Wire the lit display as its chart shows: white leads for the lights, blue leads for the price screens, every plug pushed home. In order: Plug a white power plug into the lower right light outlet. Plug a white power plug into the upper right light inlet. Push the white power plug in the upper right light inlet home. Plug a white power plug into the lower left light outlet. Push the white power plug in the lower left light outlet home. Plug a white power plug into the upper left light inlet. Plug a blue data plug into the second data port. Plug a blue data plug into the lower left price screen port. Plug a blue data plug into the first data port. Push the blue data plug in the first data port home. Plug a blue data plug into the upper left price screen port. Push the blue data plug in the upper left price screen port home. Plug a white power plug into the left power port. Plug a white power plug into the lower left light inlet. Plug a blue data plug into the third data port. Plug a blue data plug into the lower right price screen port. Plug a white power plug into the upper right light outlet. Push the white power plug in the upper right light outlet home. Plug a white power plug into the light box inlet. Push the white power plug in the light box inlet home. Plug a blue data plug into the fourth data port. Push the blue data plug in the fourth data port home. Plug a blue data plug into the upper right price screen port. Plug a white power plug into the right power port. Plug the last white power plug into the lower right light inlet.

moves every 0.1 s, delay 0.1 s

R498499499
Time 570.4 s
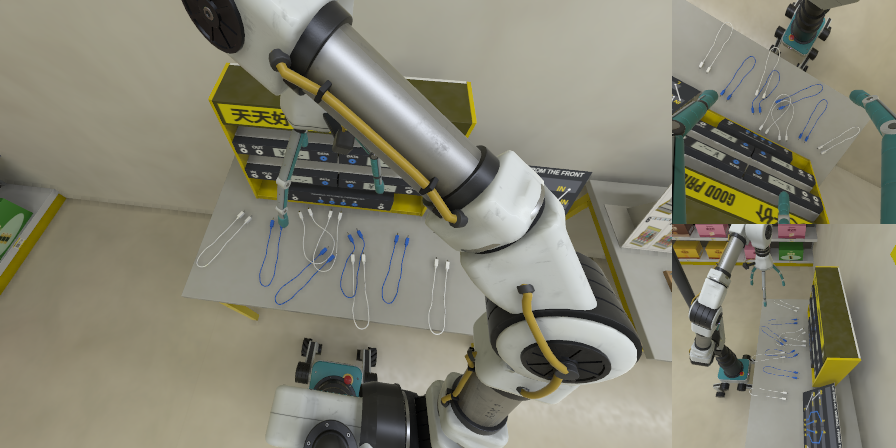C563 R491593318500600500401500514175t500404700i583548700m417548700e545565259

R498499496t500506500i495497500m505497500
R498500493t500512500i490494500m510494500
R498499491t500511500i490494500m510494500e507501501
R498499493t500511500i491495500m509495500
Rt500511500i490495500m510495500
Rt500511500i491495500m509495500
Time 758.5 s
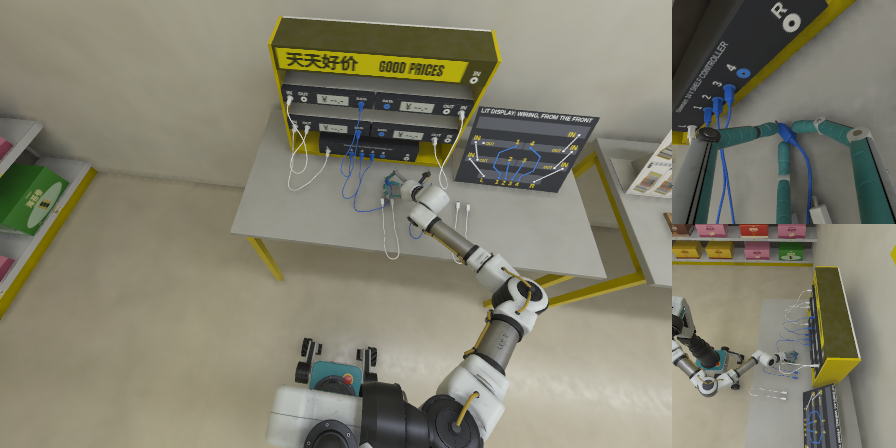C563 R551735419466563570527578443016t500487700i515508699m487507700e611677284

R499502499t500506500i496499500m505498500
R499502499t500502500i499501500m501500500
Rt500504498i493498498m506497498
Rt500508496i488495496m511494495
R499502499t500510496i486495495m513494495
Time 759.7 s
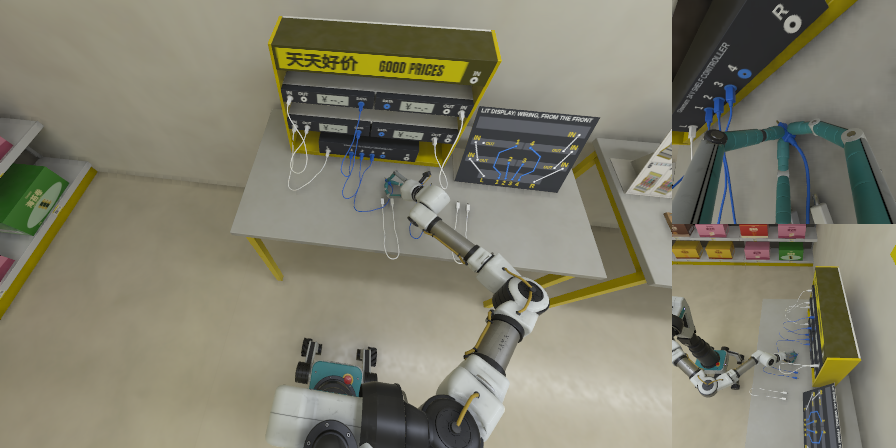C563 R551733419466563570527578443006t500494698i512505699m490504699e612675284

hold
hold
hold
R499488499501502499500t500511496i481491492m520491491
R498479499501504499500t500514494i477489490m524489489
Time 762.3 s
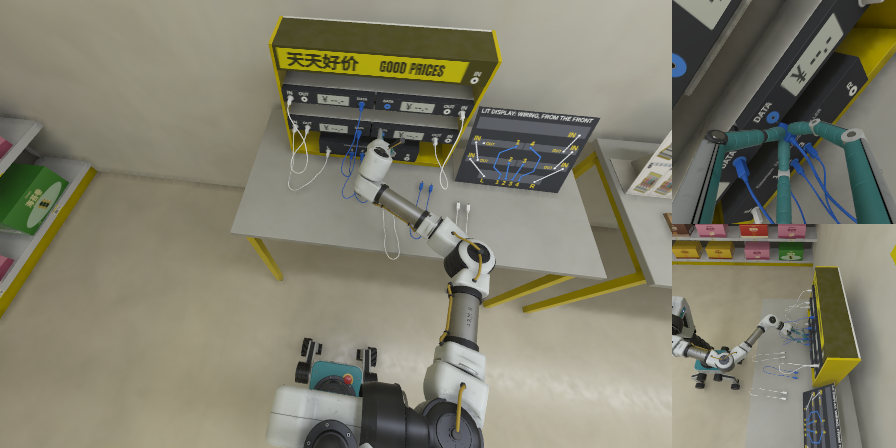C563 R539695438520553582504583445005t500496698i511505699m491505699e581669307

R500499507
R500498505
R500499504
R500498503
Rt500509497i474492489m526491488
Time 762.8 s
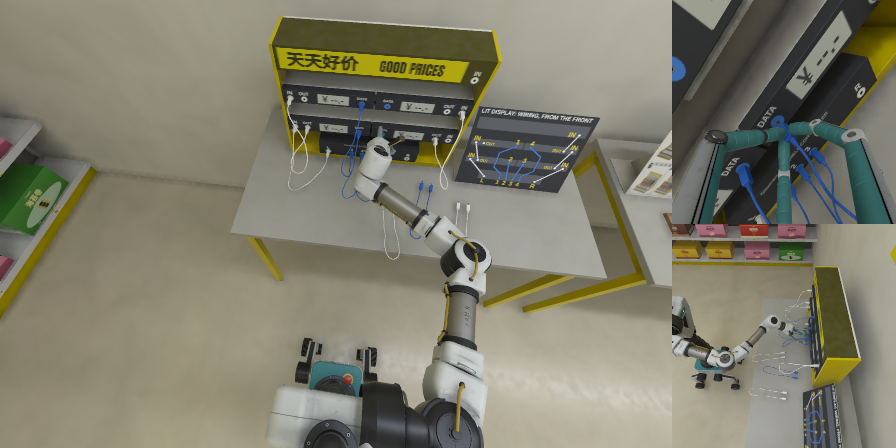C563 R539695441520553583504584446005t500496697i511506699m491505699e579669308

hold
hold
R500499502t500511496i469488485m531487484
R500499504501500501500t500516494i463485481m537483480
R501499506501500505500t500516493i462485480m538483479
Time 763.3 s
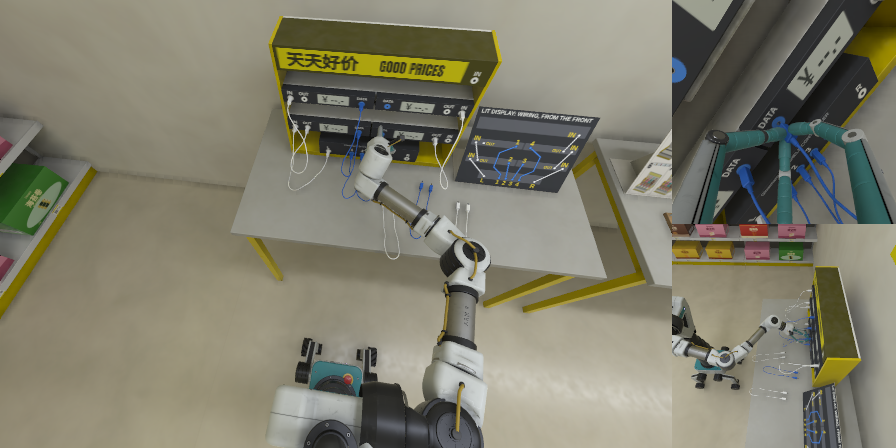C563 R540695442519553583504584446004t500497697i511506699m492506699e579669308

R503498506502500511500
R504498506502500515500i463486481m537484480
R505498506503500517500t500514494
R505499506503500518500
R505500505503500518500
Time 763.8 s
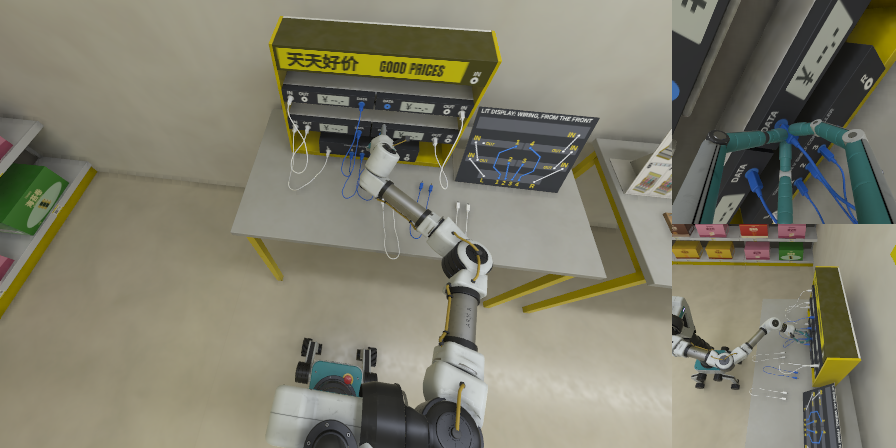C563 R540695444510553584489585448004t500499696i511507699m492507699e582671307

R505500505503500518500t500512496
R505500504503500517500
R503500504503500514500
R502501503502500510500
hold
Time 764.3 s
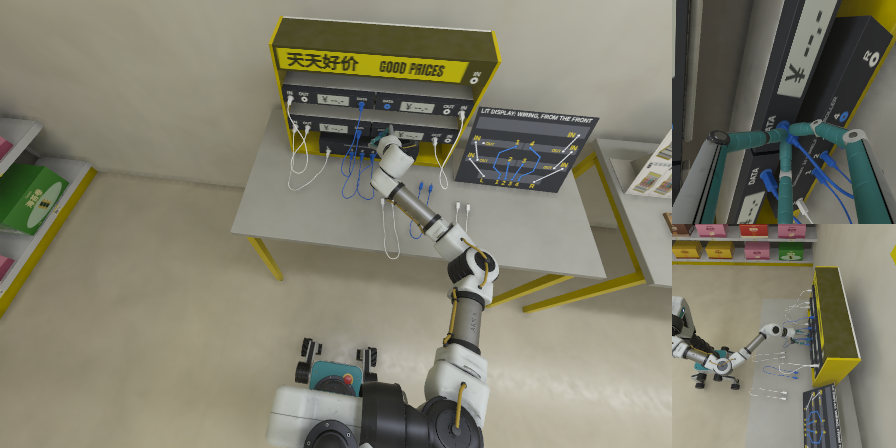C563 R541695444498551586469581451004t500499697i511507699m492507699e586675304

Ri462486481m537483479
hold
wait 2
R499500501t500508497i472489488m527488487
R499500499t500502499i492497497m508496497
R499500498t500499500i501500500m499500500
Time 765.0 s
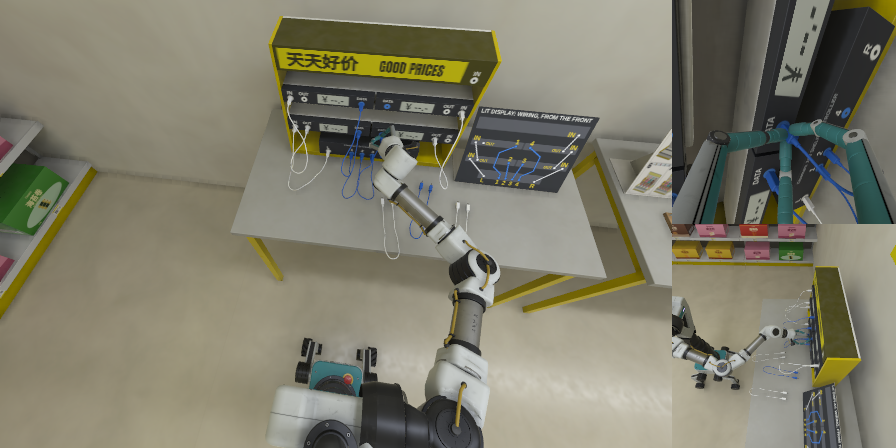C563 R541695444496550586467581451004t500499697i511507699m491508699e587676303

R498500496t500499500i501501500m499500500
R497499490t500499500i501501500m499501500
R496497481t500498500i501501500m499501500
R495491468t500491500i505503500m495503500
R494486457499500499500t500482501i510506500m490505500
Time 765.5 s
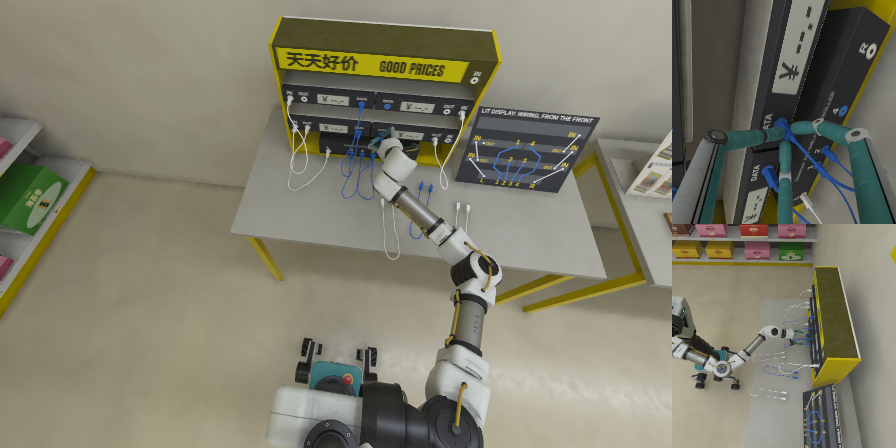C563 R540695440496550586467581451011t500495697i514509699m489509699e591677300

R493483447499499498500t500481501i512507500m488505500
R494486442498498497500t500488501i507504500m493503500
R500499441497497495500t500495501i501500500
R508514444496496492500i498498500m499500500
R515530452495495490500
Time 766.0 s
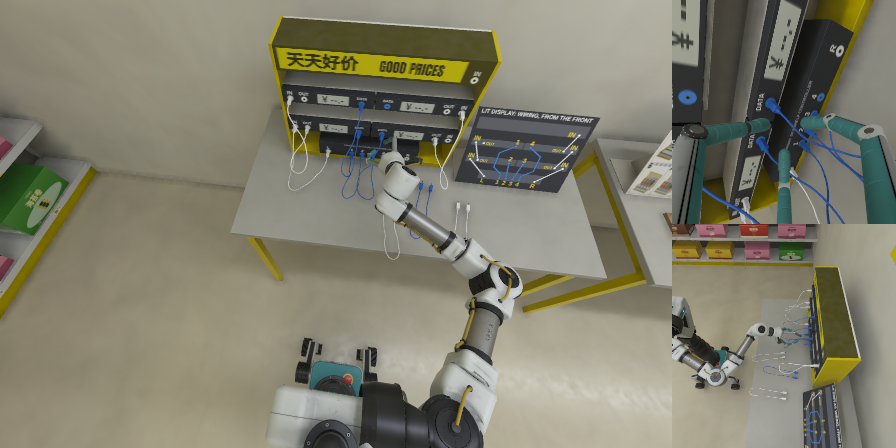C563 R539691418496552585471581449043t500473699i525515699m477514699e603678291

R520539459495494489500
R522545463494494489500
R523547465494494489500
R522548468494494490500
R519549471495495490500
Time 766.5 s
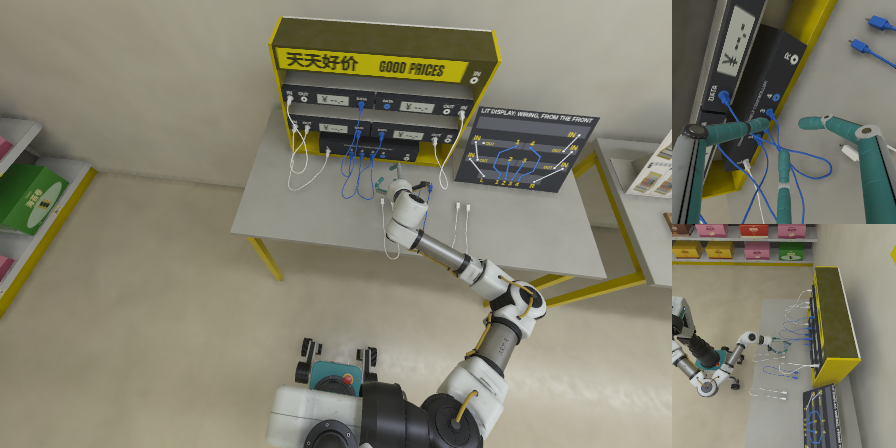C563 R548709401498559581489580442042t500473699i524514699m476514699e614681279

R513547479496496492500
R507542487497497494500
R502533494498498496500
R501524497
R500512499
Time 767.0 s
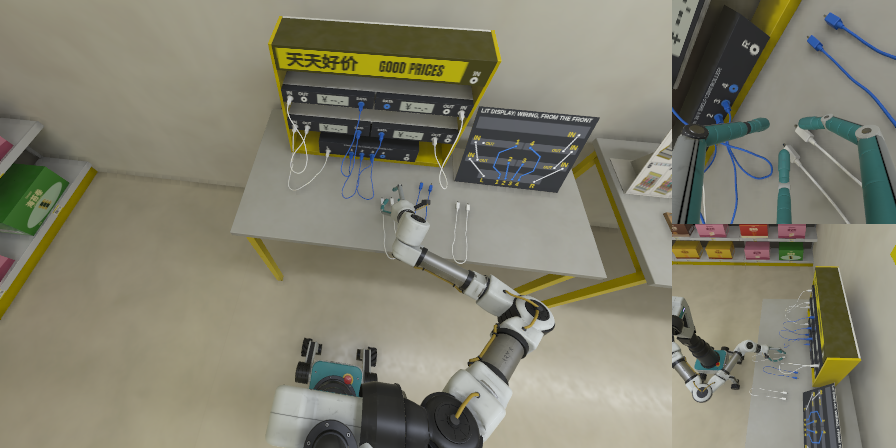C563 R553728394500563578499578437042t500473699i524514699m476514699e616686273

R499505499
hold
hold
hold
R499505500500499500500t500503500i498499500m502498500
R500510501t500505500i496498500m504497500
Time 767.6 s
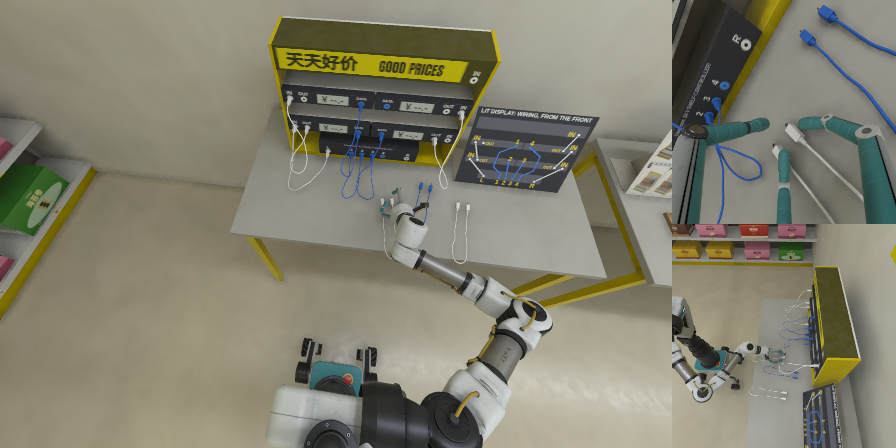C563 R553730394500563578500578437042t500473699i524513699m476514699e616687273

R500514501t500505500
R499513501t500505500i496498500m504498500
R499511500i496498500m504498500
R499509499t500501500i500501500m501500500
Rt500509497i489495497m511494496
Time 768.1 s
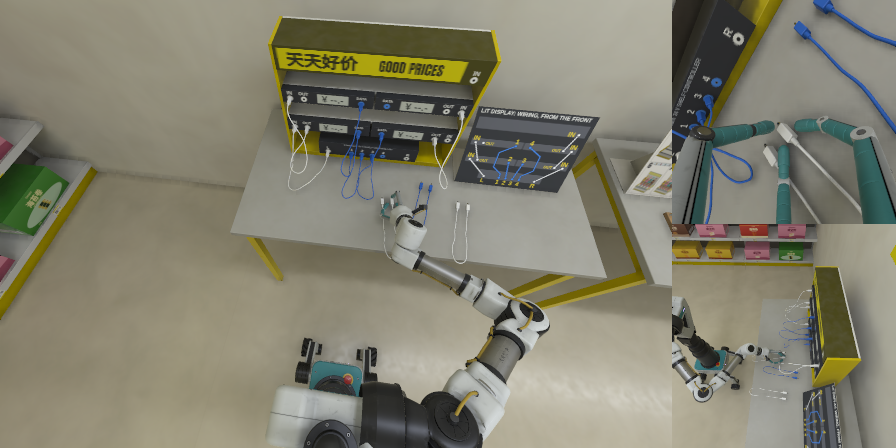C563 R553735395500563578500578437026t500481699i518509699m483508699e616689272

Rt500519493i478490492m523489491
Rt500522492i473487489m527487489
Rt500490504i506507504m493507504
Rt500487505i508509505m491509505
Rt500486504i508510504m491510504
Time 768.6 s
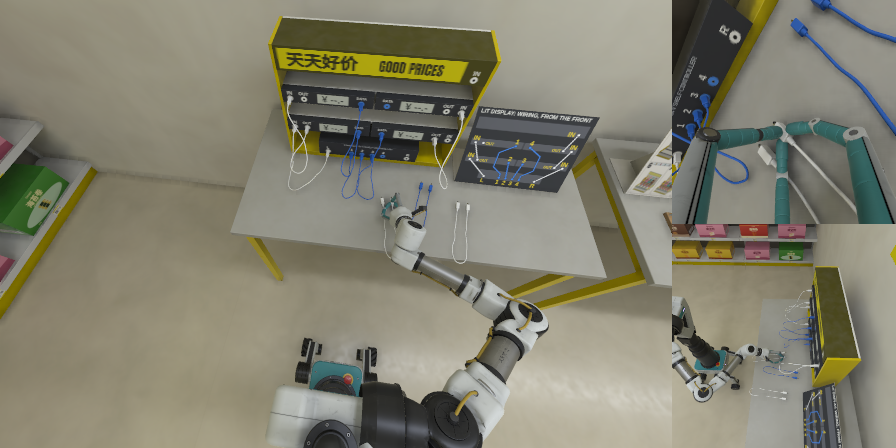C563 R553736395500563578500578437013t500486698i512504698m488504698e616689273

Rt500495501i481492493m519492493
Ri476490490m524490490
Ri479492491m520492491
Ri480499493m520499493
hold
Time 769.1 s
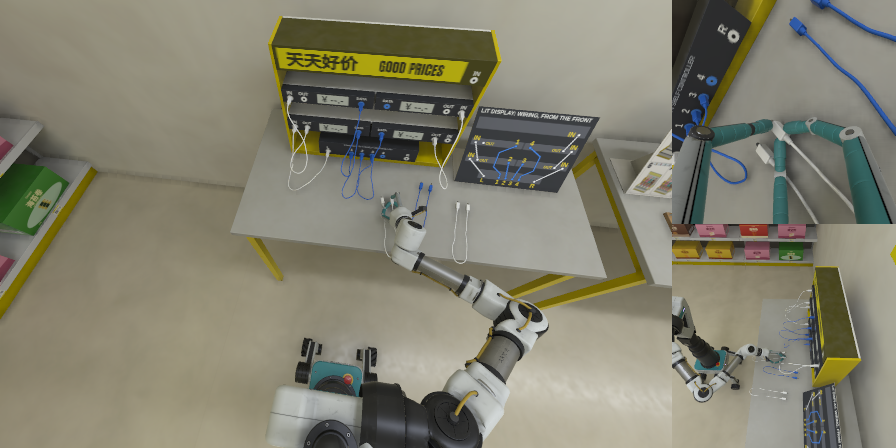C563 R553737394500563578500578437016t500477700i510500697m490500697e616689272

hold
hold
hold
hold
hold
R500490504
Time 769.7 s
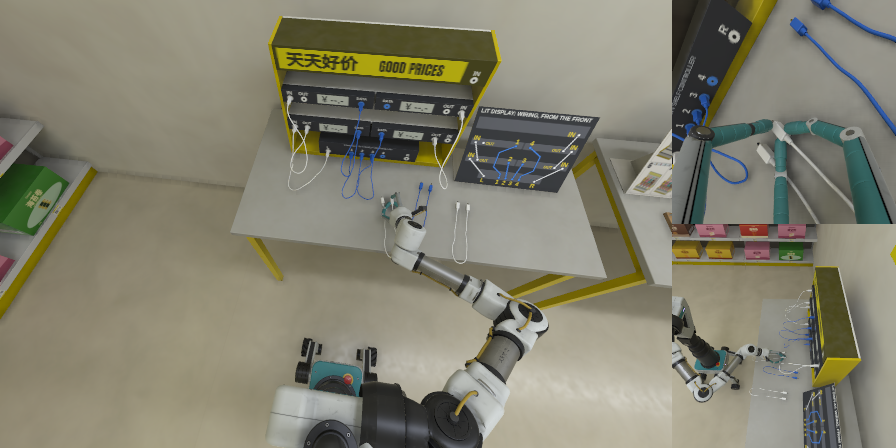C563 R553737394500563578500578437016t500477700i510501697m490501697e616689272

R502482510
R507477524500502499500
R512479536499504500500
R515485547500506500500
R517493552500507500500
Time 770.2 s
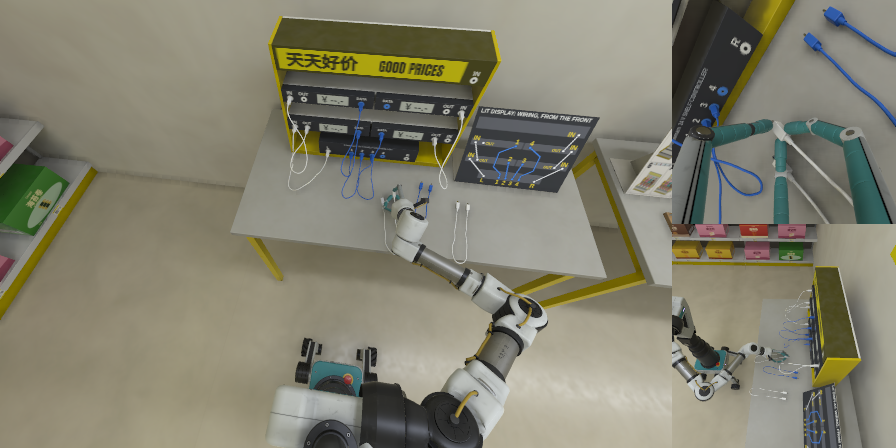C563 R556730403502563577499577437016t500477700i510501697m490501697e612685279

R517501553500508499500
R517505552500508499500
R514510542
R510513530501504500500
R506513517
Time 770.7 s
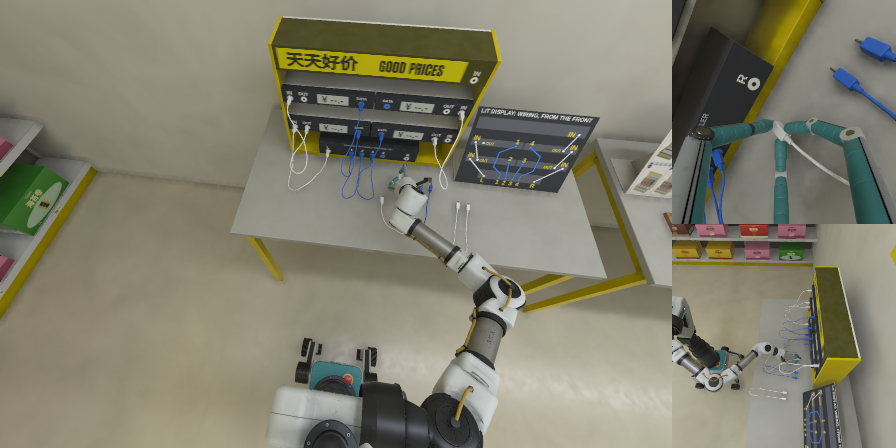C563 R564732424509564576493577437016t500477700i510501697m490501697e601685289

R503511509
R501505504
hold
hold
R499499499
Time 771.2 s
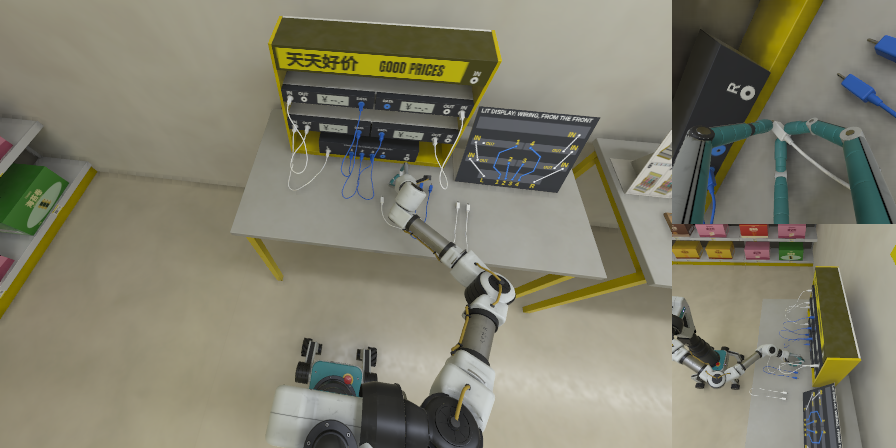C563 R566736428510563577492578437016t500477700i510501697m490501697e599687291

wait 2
Ri490499497m510499497
Ri500500501m500500501
Rt500499500i501501500m499501500
Rt500498500i501501499m499501499
Rt500497500i501501499m499501499
Rt500497500i502501500m498501500
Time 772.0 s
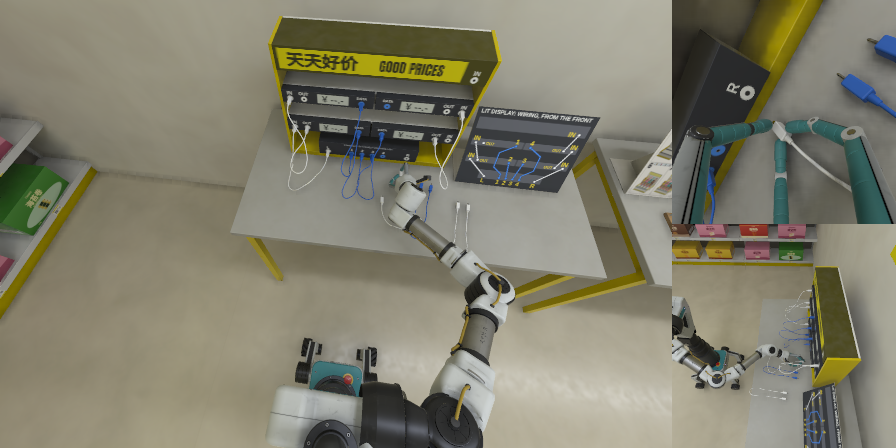C563 R565736428510563577492578437020t500476700i512502697m488502697e599687291

Rt500493499i510508501m490507501
Rt500496500i510509502m490509502
Rt500500499i507508501m493508501
Ri505507502m495507502
R499499499t500502500i504507502m496508502
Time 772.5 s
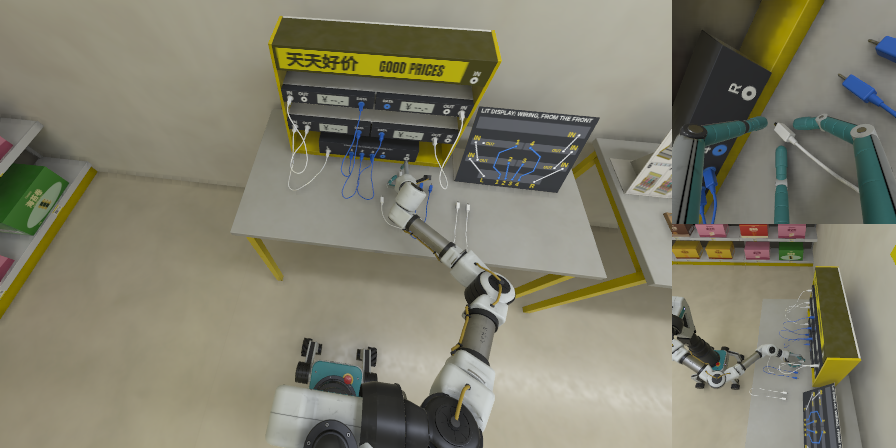C563 R565735428510563577492578438036t500471700i521509698m479509698e599687291

R499498499t500501500i505508502m495508502
R499492499i505508502m495508502
R499483499i505508501m495508501
R495475492m496506501
R486470479i500501500m499500500e512487496
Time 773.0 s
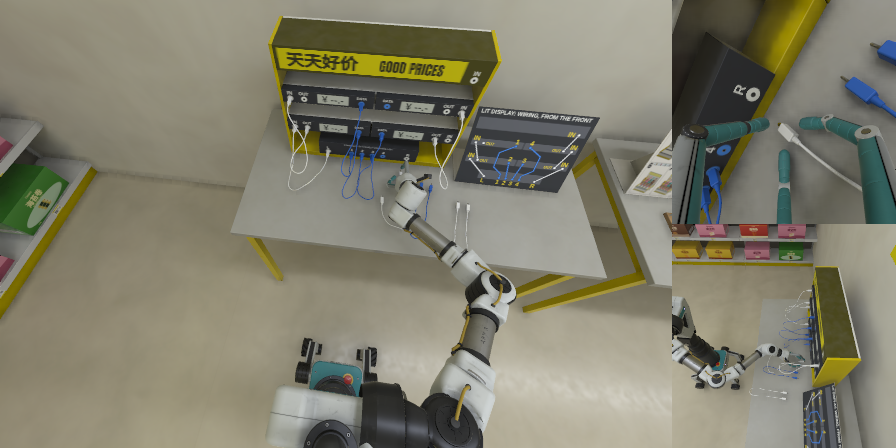C563 R565732428510563577492578437047t500473699i526518700m474518700e600685291

R476475463i498496499m502496499
R467483452i497496499
R464492446i498497500
R461497443m501499500
R464502447500501500500
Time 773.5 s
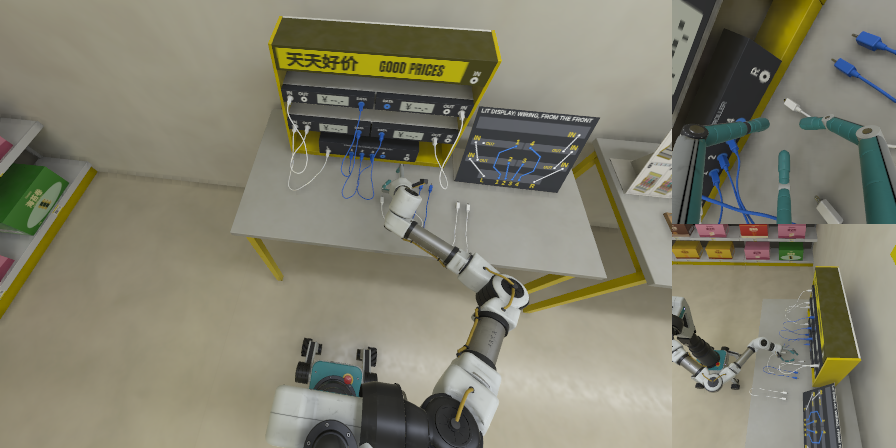C563 R554724412510563577492578438043t500473699i524514700m475514699e606684286

R468507455
R476511468
R483515480
R490513490
hold
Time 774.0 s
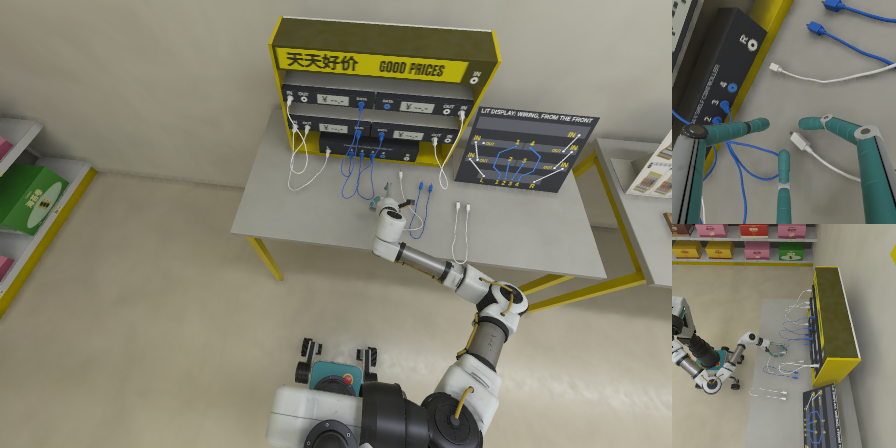C563 R543729396511563577491578438042t500473699i524514700m476514699e606689284

hold
hold
hold
R499504500499497500500t500505500i495497500m504498500
R499509500499495500500
R499512500t500505500i495497500m504498500
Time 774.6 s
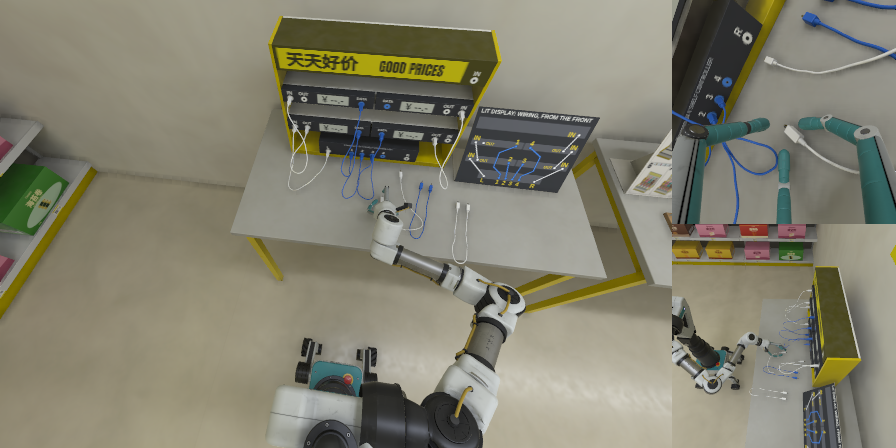C563 R543731396510563577492577437036t500476699i521512700m478513699e606690283

R499511499500497500500t500505500i495497500m504498500
R499508499t500505500i495497500m504498500
R500505499t500505500i495497500m504498500
R500503500t500505500i495497500m503498500
Rt500505500i495497499m503498500
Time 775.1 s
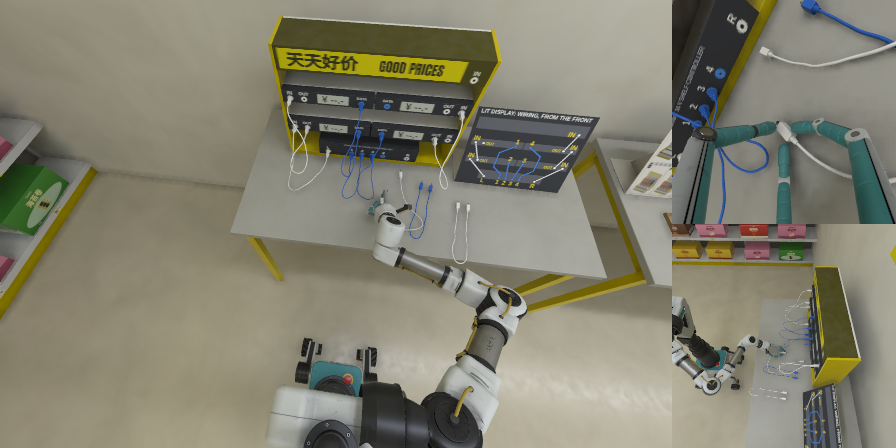C563 R542735396507563577494577437020t500484699i513508700m484509699e607691282

R499502500t500505500i495497500m503499501
R499502499t500505500i496497500m503499501
R499502499t500505500i500501500m499502500
R499502499t500501500i497500499m502502500
Rt500504498i492497497m507499498
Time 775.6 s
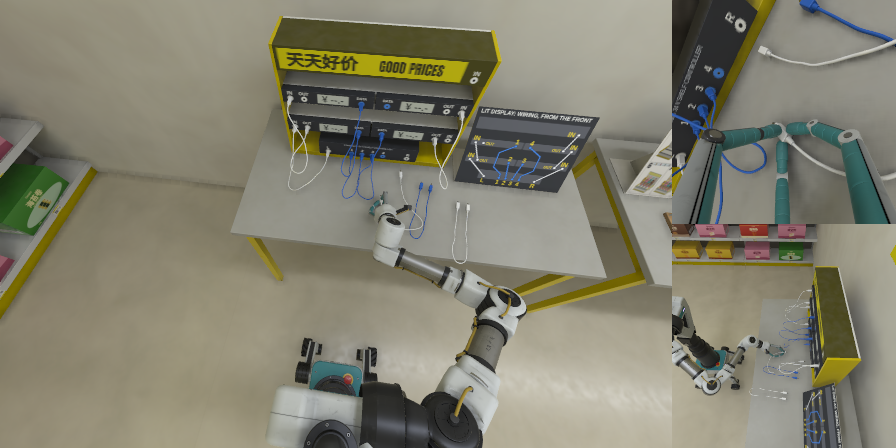C563 R543736396507563577494578437010t500491700i510504700m486505699e607692282

Rt500508496i487494495m513496496
Rt500510497i486494495m514496496
Rt500509497m513496496
hold
Ri486495495
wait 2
R499491499
R499483499
R499482499
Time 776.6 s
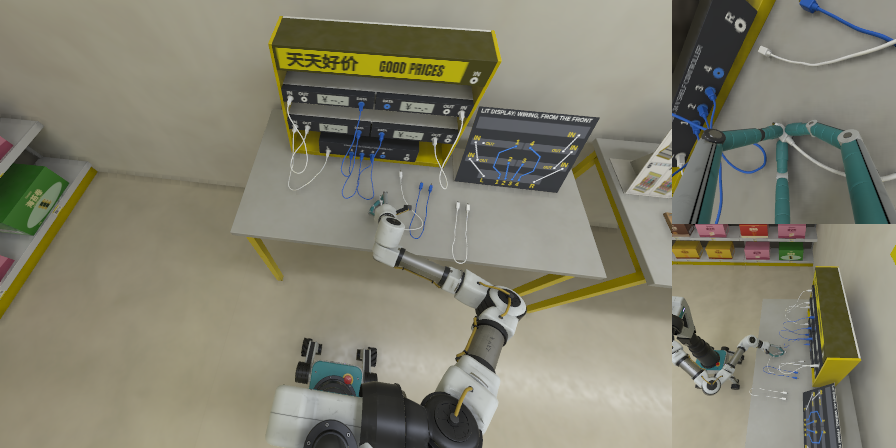C563 R542734396507563577494577437007t500493698i509504700m488505699e607691282

Rt500506498m514495495
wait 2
R499498500
hold
R499493500t500510496i479491491m520492492
R499484499501500499500t500513495i475489489m524490490
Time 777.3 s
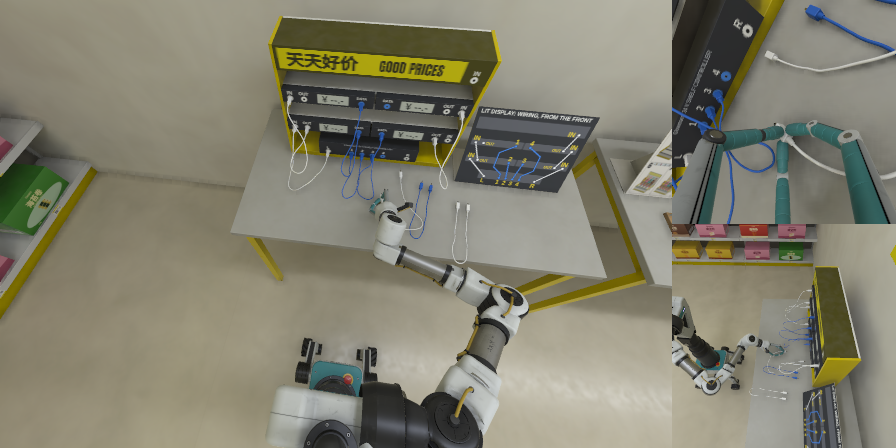C563 R543732396507564577494577437006t500494698i509504700m488505699e607689282

R498469499501500498500m524489490
R498454499501501497500i475489488m525489489
R498443500500501497500
R499436500500501497500m525490489
R504435502500500497500i474489488
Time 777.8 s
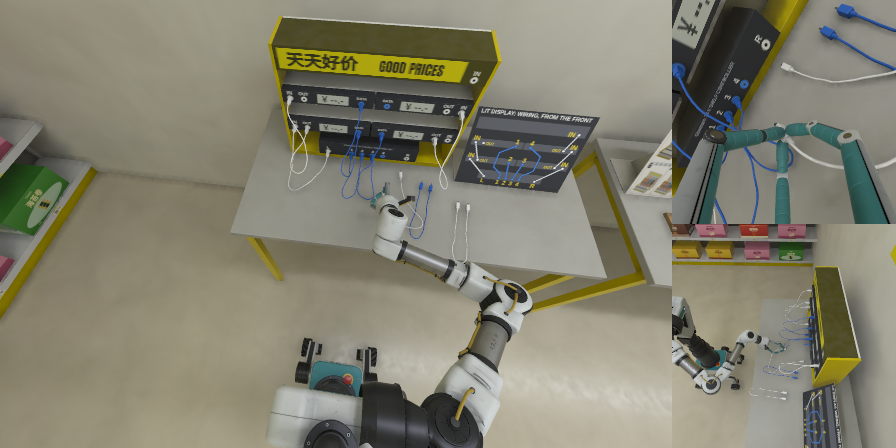C563 R542716396509562578496578438005t500495697i508504699m488505699e607681286

R510437504500500496500
R518441509501501496500
R526446513501501495500
R533450517501501495500
R538453519501501495500
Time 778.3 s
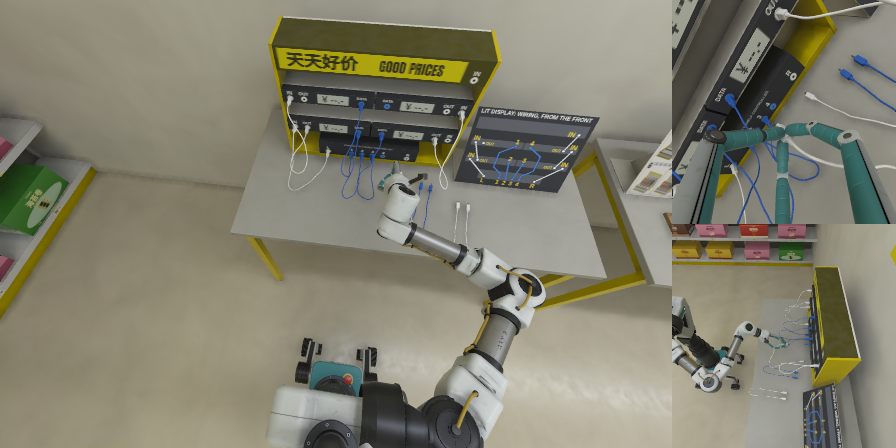C563 R550691400514561578500579438005t500495697i508504699m488505699e609669289

R539454520501500495500t500511496i474490488m526491489
R541455520501500495500
R541455520502501495500
R541455520502501495500
R540456521502501494500
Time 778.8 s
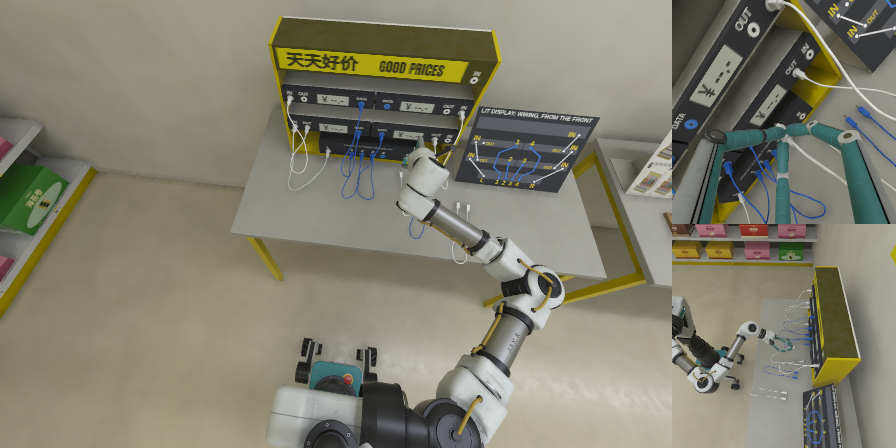C563 R567672409518559579505579439005t500495697i508504699m488505699e611659288

R540456521502501494500t500510496i474491488m525492489
R539463525501501494500
R537474532502501494500
R529490536501500495500
R519507535501500496500
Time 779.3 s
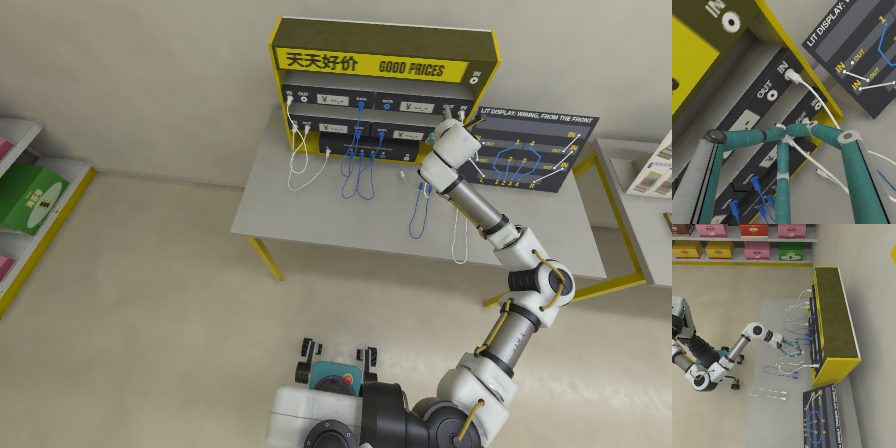C563 R585657420524556579511580440005t500495697i508504699m488505699e609652290

R509515528
R503516520502501498500
R501511513
R500505506501500499500t500509497i473492488m526492489
hold
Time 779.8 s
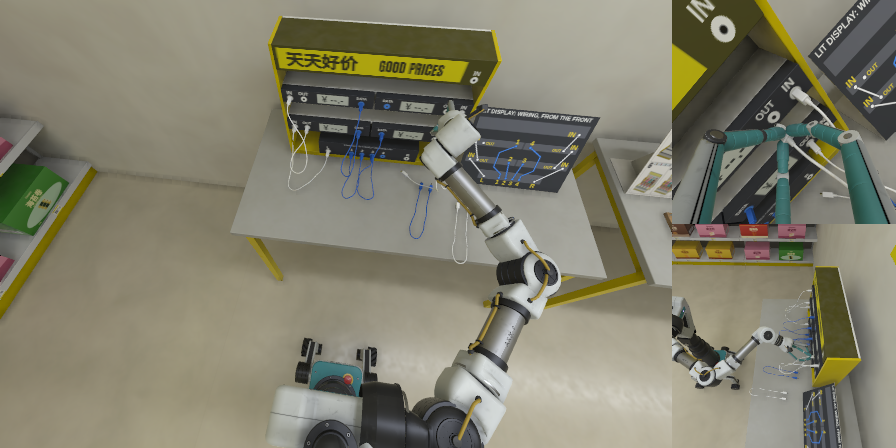C563 R589662431526554580513580441005t500495697i508504699m488505699e605654294

hold
hold
R499499499
R500499501502502499500
R501499504503503498500t500508497m527493489
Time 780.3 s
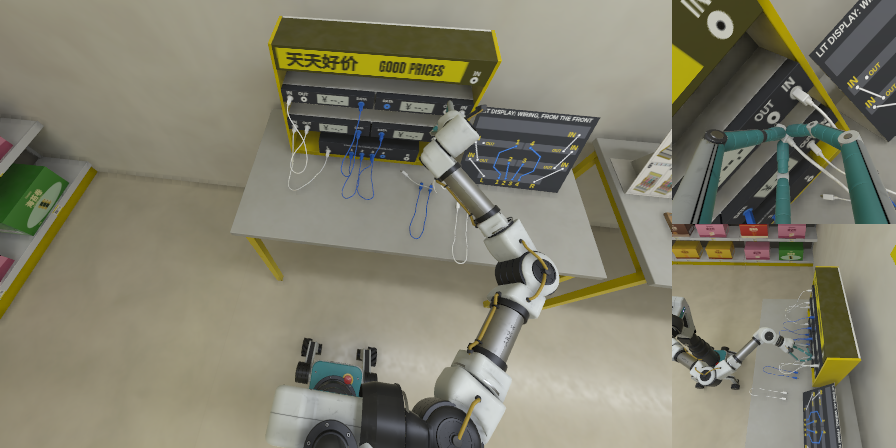C563 R589663431526554580514580441005t500496697i508505699m488505699e605654294

R501499505503503498500
R500498505
R499498504t500507498
R499498504
R500498504
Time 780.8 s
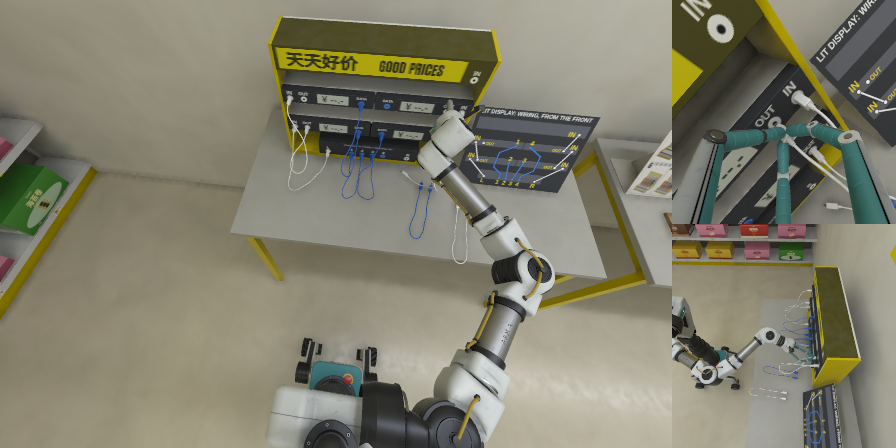C563 R590663434529552581513581443005t500495698i508505699m488506699e603654295

hold
R499498502
hold
Rt500506498i472492488
hold
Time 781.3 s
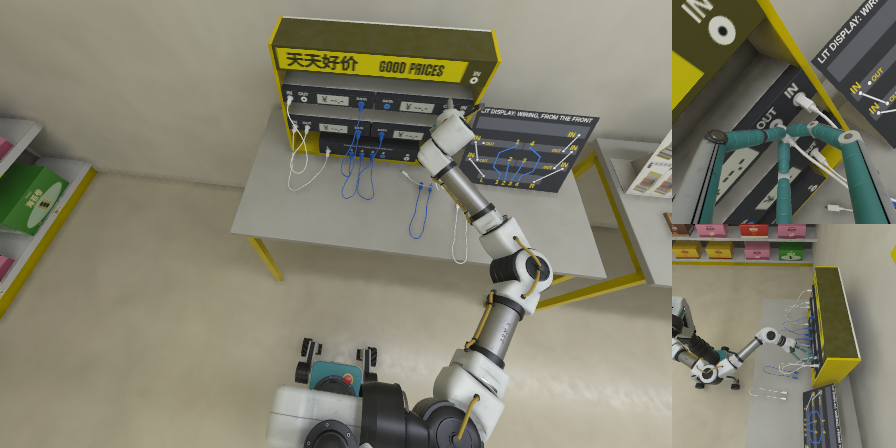C563 R591663435529552581513581443005t500496698i508505700m488507699e602654296

hold
R499499501500500498500i472491487
R498499503499500494500t500513495i462486480m538485481
R497499505499500488500t500515494i460484478m540484479
R496500507498500484500
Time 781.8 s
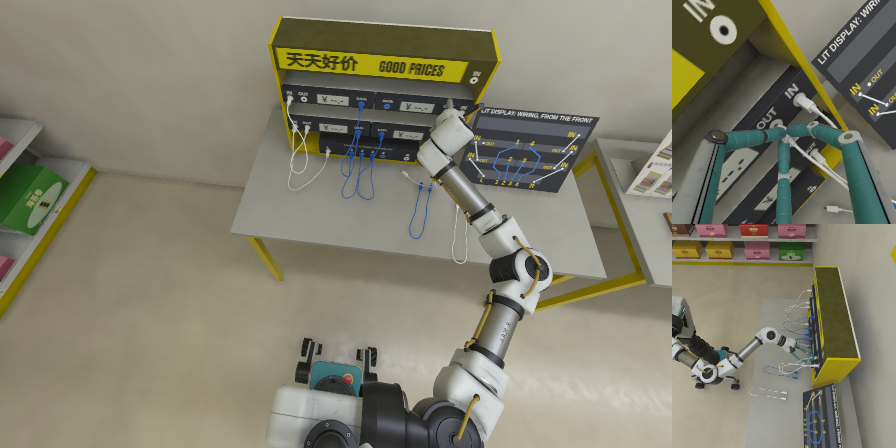C563 R591663435531551580516580443004t500497697i508505699m489507699e601654297

R496501508498500482500t500513495i461485479m538485481e488495508
R497501507498500482500
R497501507498500482500t500512495i461485479m538485481
R497501506498500482500
R497502505498500483500
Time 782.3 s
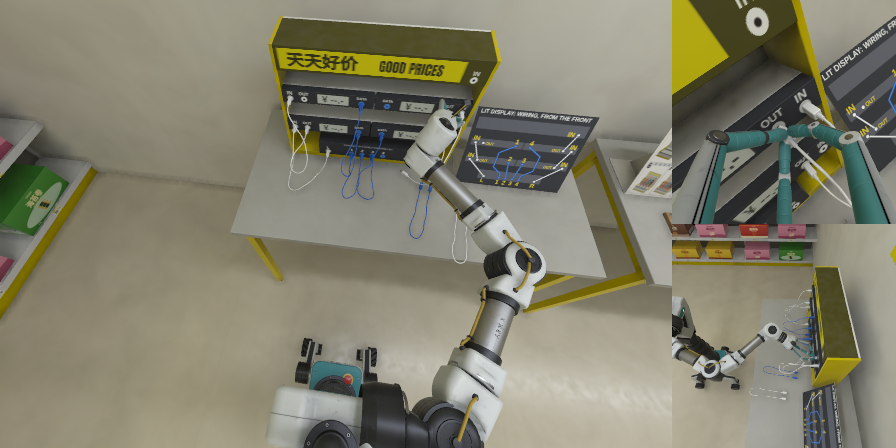C563 R590662437543545578535572440004t500499696i508507699m489508699e597652301

R498502505499499486500t500510496
R498501504499499490500
Ri460484479
R499500504500500497500t500509497
R500500504
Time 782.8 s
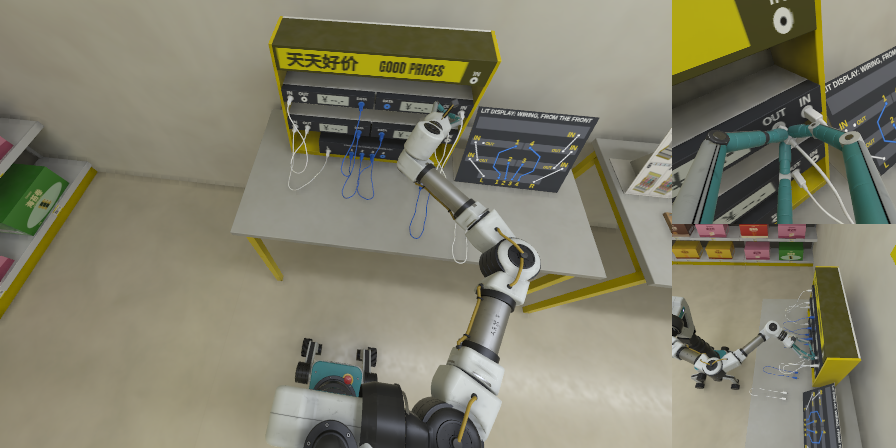C563 R590662437550539578546564438004t500499696i508507699m489508699e596652302

Ri460484478m539484480
hold
hold
R500500500t500509497
R499501497t500508497
R499501496m539485480
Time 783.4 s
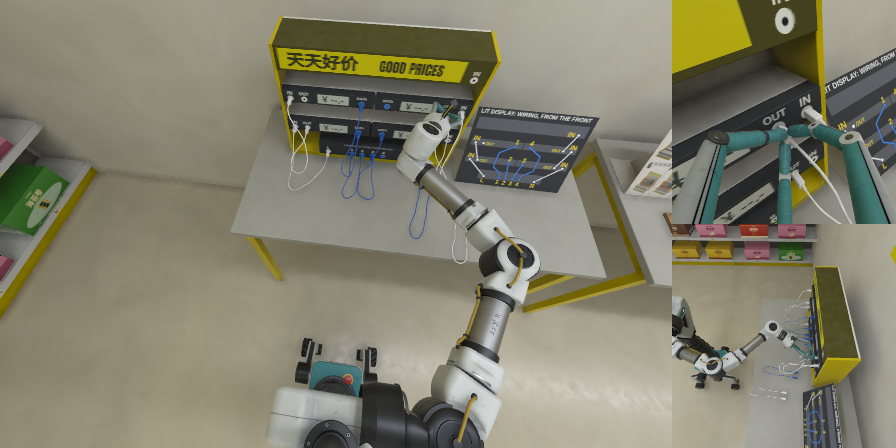C563 R590663436550539578547563438004t500498697i508506699m489507698e596652301

R499500497
hold
hold
Ri459486478
Rt500505498i478493491m521493492
Rt500499500i500500501m500500501
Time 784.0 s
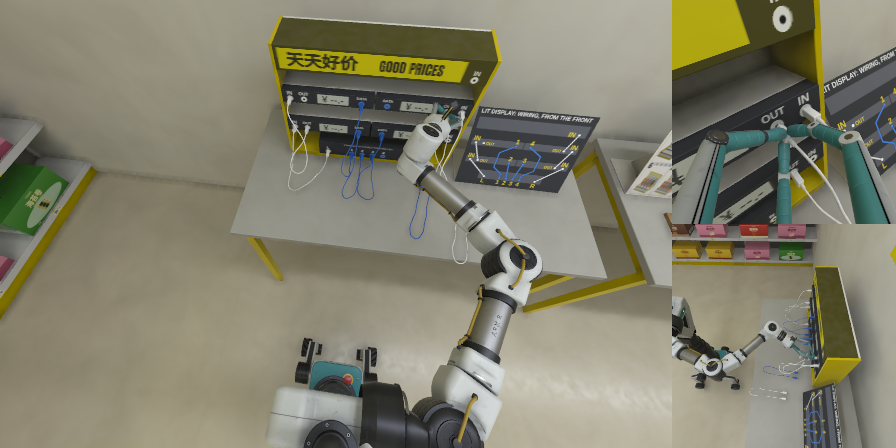C563 R590663435550538578547563439005t500497697i508506700m488507699e597652300

Ri501500500m499500500
Rt500499500i501501500m499501500
Rt500498500i501501499m499501499
Rt500497500i501501499m499501499
Rt500488501i507503499m493504500
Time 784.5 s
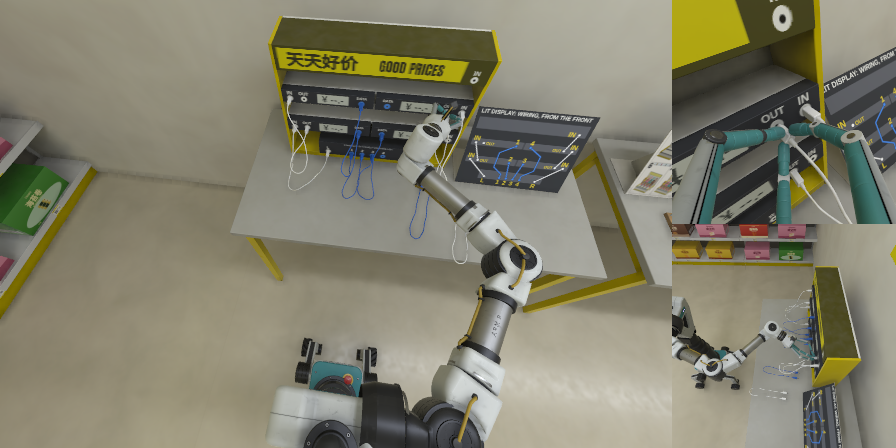C563 R590663435550538578547563438011t500494697i511508700m485508699e597652300

Rt500488502
Rt500491501m496502500
Rt500496501m501500501
Rm503499500
Rm503498500
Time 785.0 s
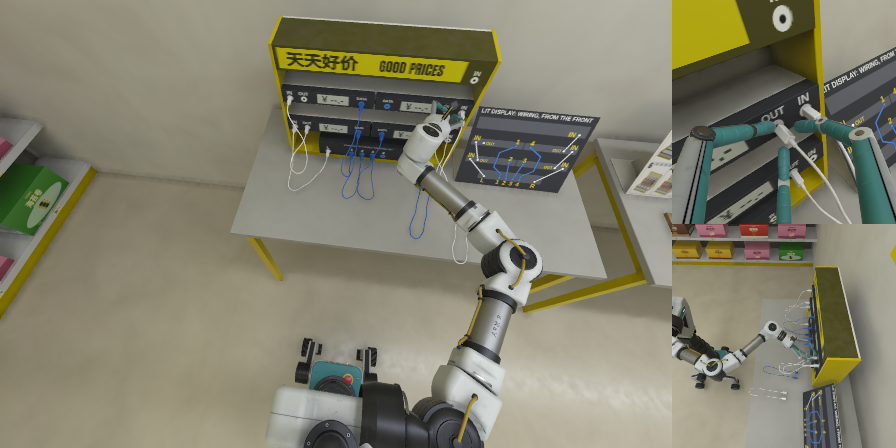C563 R590663435550538578547563439028t500480700i517510699m481511699e597652300

R499499497499500500500
R499501494497501501500
R499502492495501502500
R499504490494502503500
R499504491
